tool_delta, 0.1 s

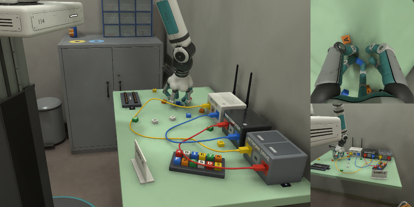R 105 453 1118, -3 93 36, 97 11 -20, 37, tips 0 -29 146, 26 -8 146, 16 22 146, -12 21 145, -23 -10 144. Base. Camera 472, 0 39 92, 100 -1 0

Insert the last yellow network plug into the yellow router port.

R502499500500500500516t500495501i506498501m504505501r490508503l487500503 B500500500
